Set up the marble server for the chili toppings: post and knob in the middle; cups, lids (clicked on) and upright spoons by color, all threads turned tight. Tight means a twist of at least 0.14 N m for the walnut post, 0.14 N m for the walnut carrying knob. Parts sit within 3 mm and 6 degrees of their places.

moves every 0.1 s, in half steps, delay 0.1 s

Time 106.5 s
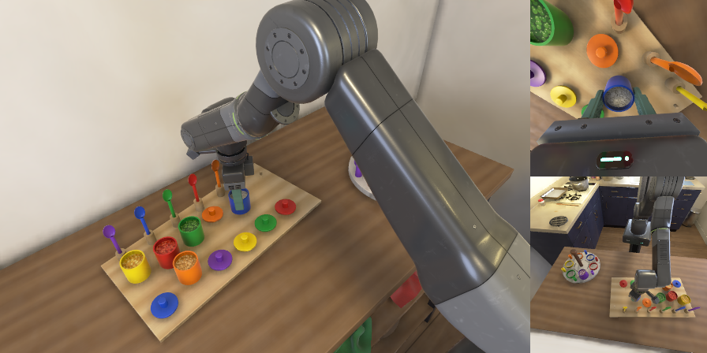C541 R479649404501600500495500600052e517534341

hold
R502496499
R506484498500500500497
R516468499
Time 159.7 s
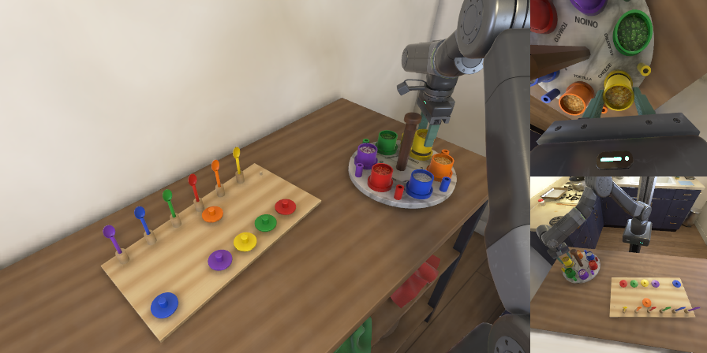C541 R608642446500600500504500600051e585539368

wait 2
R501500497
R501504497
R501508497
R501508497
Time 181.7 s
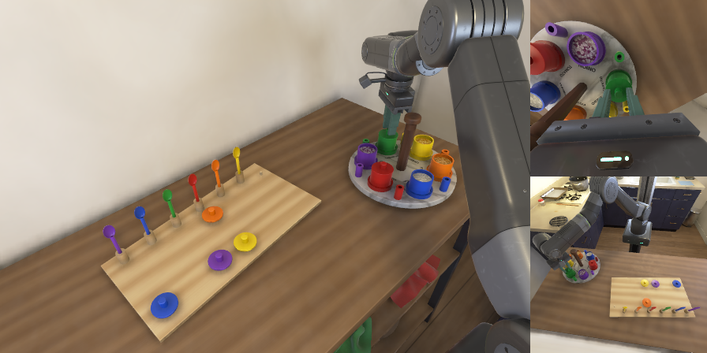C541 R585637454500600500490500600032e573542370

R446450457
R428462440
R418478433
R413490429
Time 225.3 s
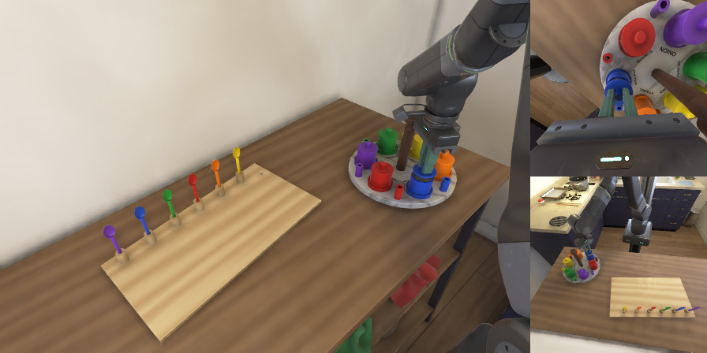C541 R593636408500600500494500600014e577513343

R496512498
R496514498
R498510497
R499510496
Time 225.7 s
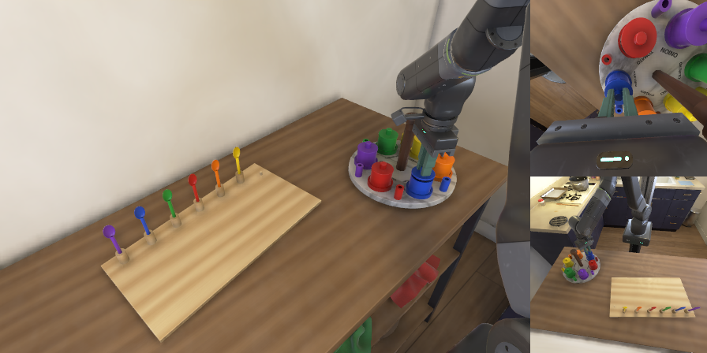C541 R593638408500600500494500600014e577514345

R501510497
R501510497
R501514497
R501520497
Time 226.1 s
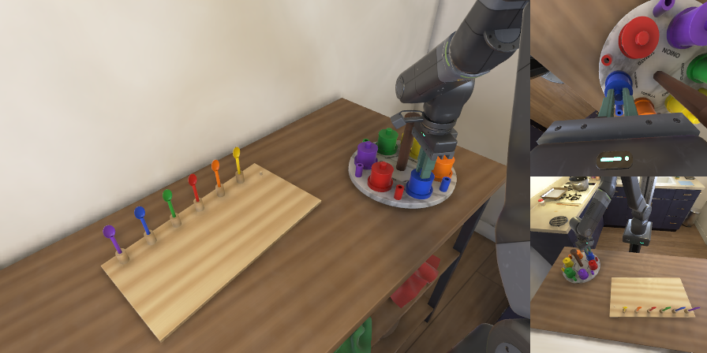C541 R593640408500600500494500600014e577515345

R501524497
hold
hold
R501510497
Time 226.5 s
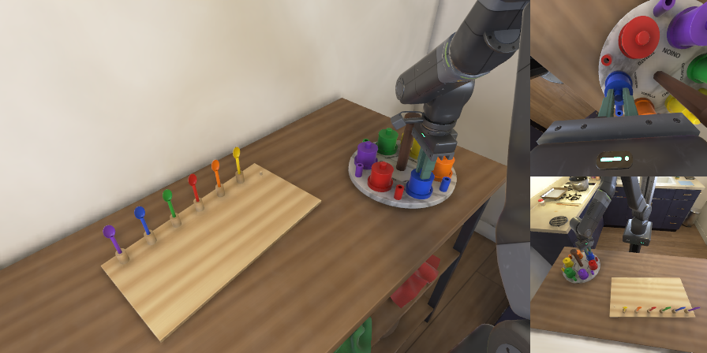C541 R593640408500600500494500600015e577515346

R501500497500500500513
R501498497
hold
hold
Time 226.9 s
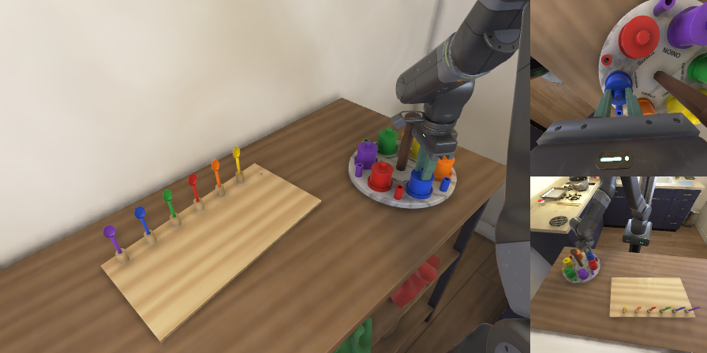C541 R593640408500600500494500600028e577515345

R499496498
R496482498500498500500
R492466498500496500500
R474450501500492500500
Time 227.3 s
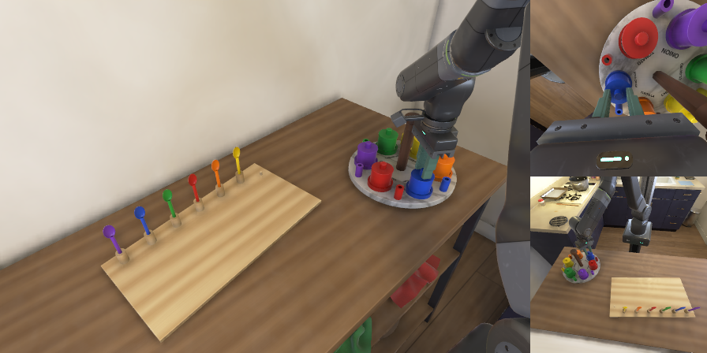C541 R593638408500600500493500600028e577514345

R451440507500488500496
R429442513500484500500
R414450515500482500500
R405460514500482500500
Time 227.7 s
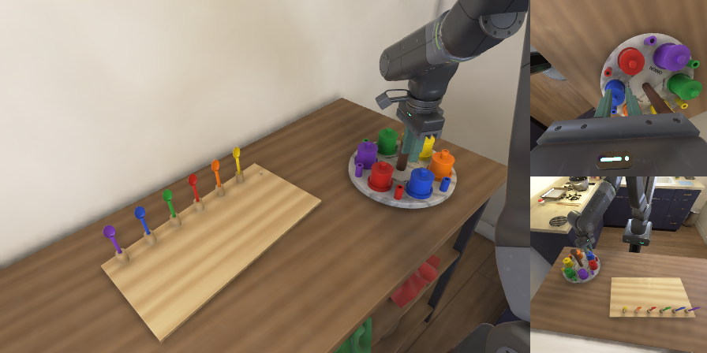C541 R581626410500600500483500599024e572510339

R401468515500484500500
R400476517500484500500
R400482517500482500500
R399484516501482502500
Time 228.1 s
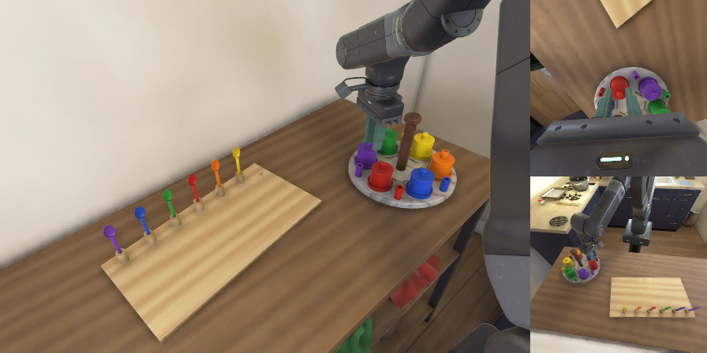C541 R559620414501600500471500596024e563510337

R398488517501482502500
R398494517500482500500
R398496517498484501500
R399498518499484503500
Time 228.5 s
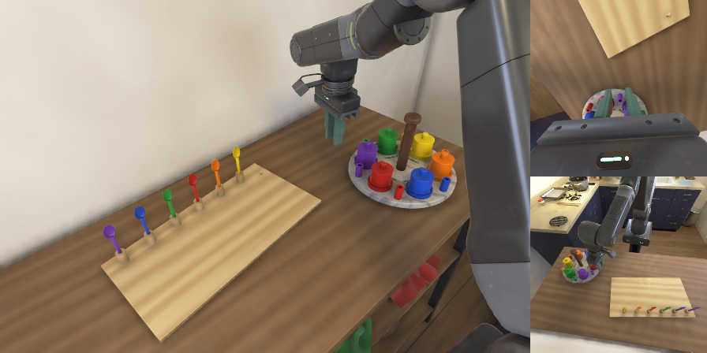C541 R536618419501600500458501591024e553513339

R399498518501482502500
R398500517500482500500
R398500517500482500500
R399500518501482502500
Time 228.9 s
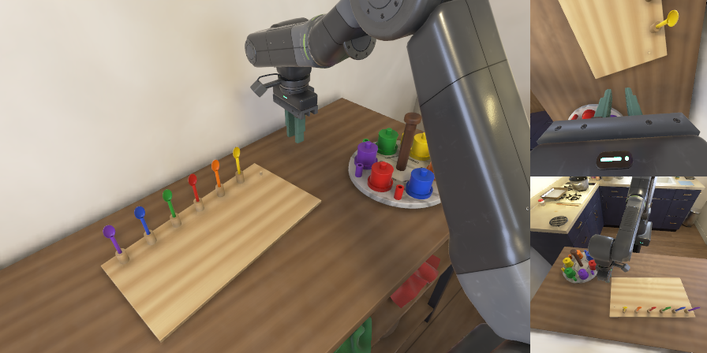C541 R514618423501600499446501584024e542520343

R399498518501482502500
R400498517501484502500
R402500516501484502500
R413510514500484500500
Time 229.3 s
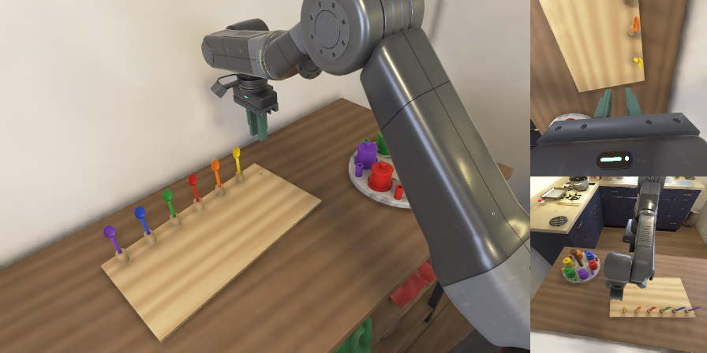C541 R491618427500600500436500577024e530529347

R429520513500486500500
R457526508501490502500
R482526502
R496516501
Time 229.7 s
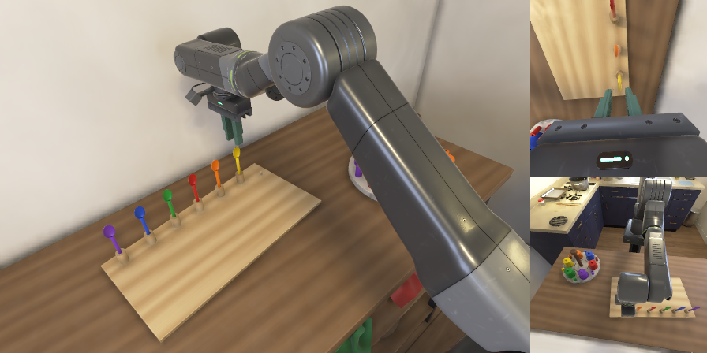C541 R478623430500600500429500570024e521541350

hold
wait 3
R503498498
R504498499
R504498499
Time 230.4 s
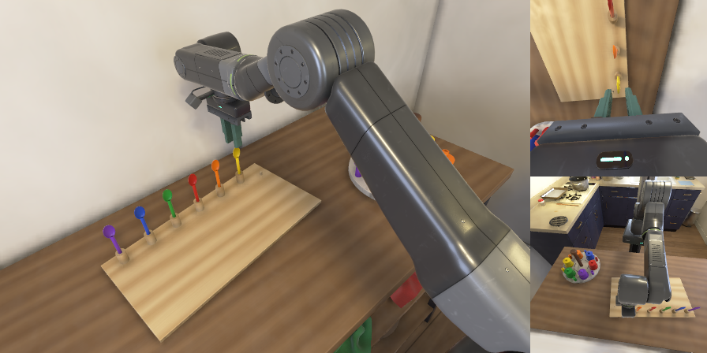C541 R477624430500600500429500570024e520542351

hold
hold
R502510499
R503526501
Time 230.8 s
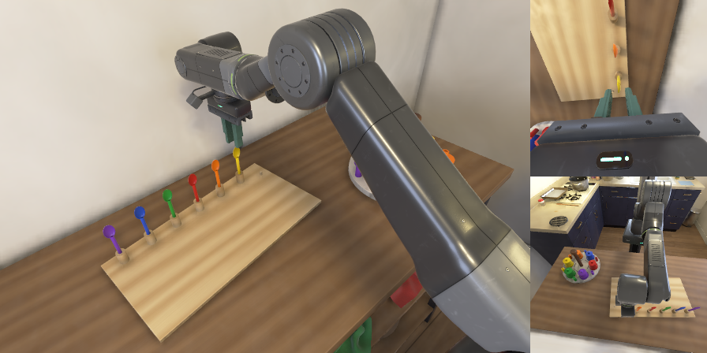C541 R478624430500600500429500570024e520542351

R503544501
R502554499
R501554497
R501548497
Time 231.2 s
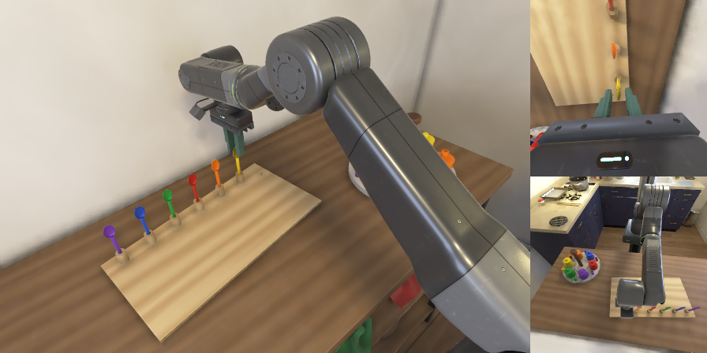C541 R478633430500600500429500570024e519545352

R502536499
R502522499
R502510499
hold
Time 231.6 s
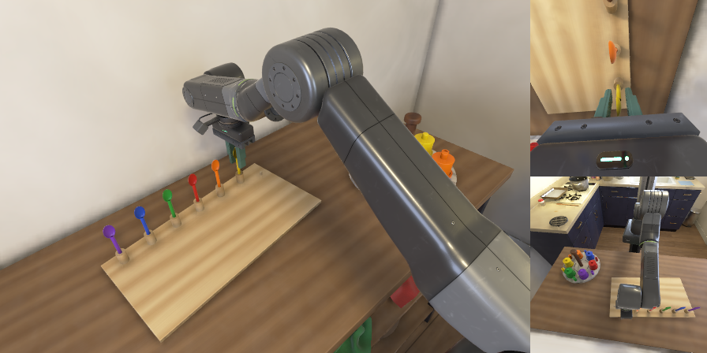C541 R478641430500600500429500570024e518548354

hold
R502498499500498500476
hold
R502498499500500500500
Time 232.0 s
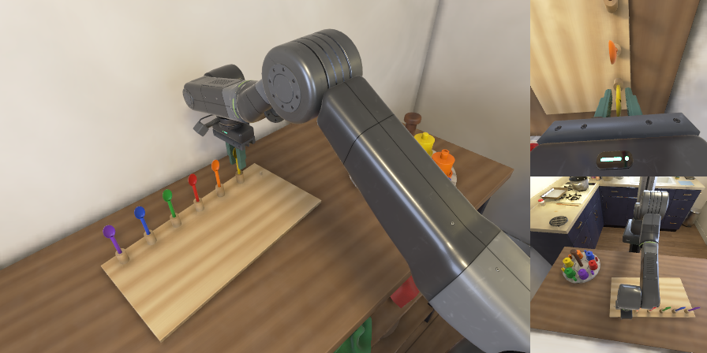C541 R478642430500600500428500570024e518548354

hold
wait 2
R501496497
R501482497
R502464499
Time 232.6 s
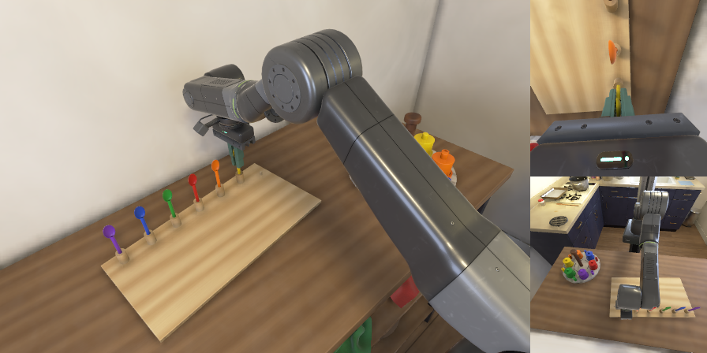C541 R478642430500600500429500570007e518548354

R504444499
R509432499
R528432505500502500500
R554440512
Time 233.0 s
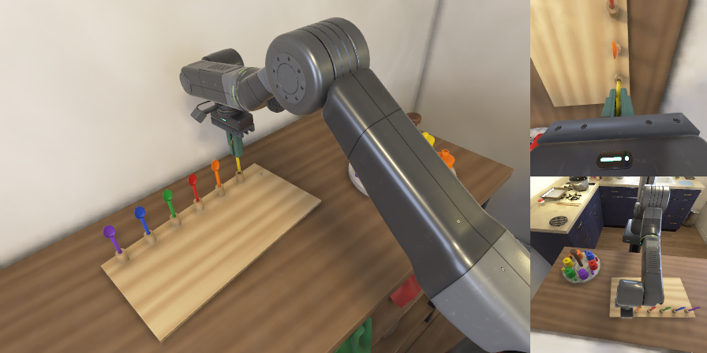C541 R479631430500600500429500570007e520544352

R580448518500502500500
R598456523500502500500
R606466524500502500500
R606474524500504500500
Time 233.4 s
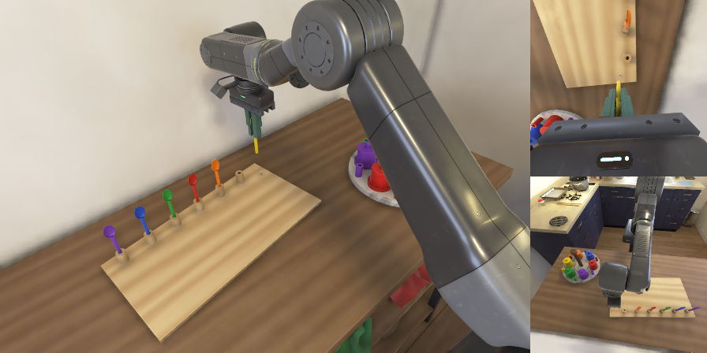C541 R494620434500600500430500571007e529535352

R606480524
R609484525499502498500
R611488524499502498500
R609490525
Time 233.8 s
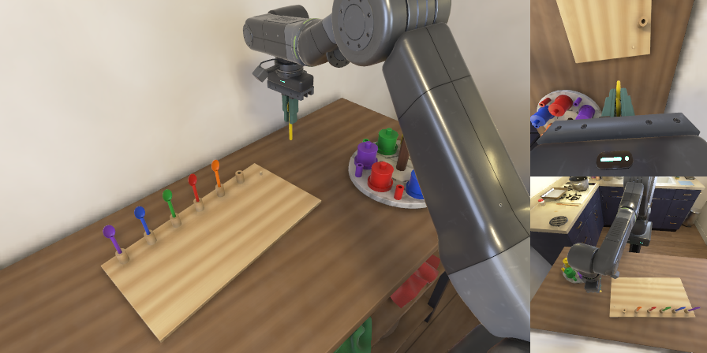C541 R518615440500600500431500573007e541530354

R608492523502502499500
R608496523500504500500
R608498523500504500500
R609500525
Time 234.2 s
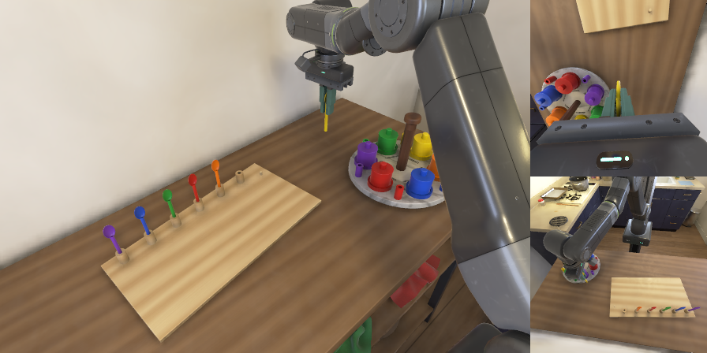C541 R542614446500600500433500574007e553529357

R609498525502502499500
R608498523
R608504523500502500500
R606510524500504500500
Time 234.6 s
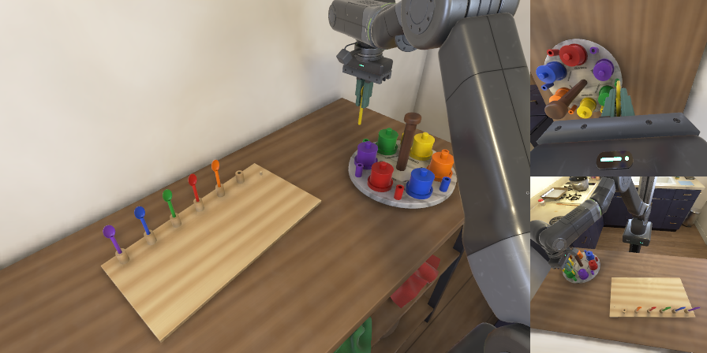C541 R566614452500600500434500575007e564531362

R605518523
R601526520501502497500
R591538520
R575548517500502500500
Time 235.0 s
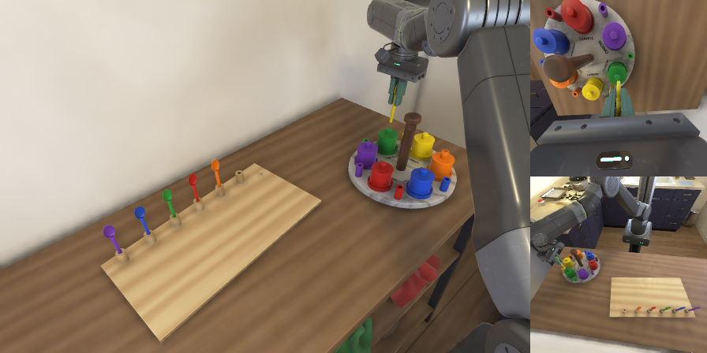C541 R589618457500600500436500576007e575538368

R547546509
R521534503
R506518498
hold
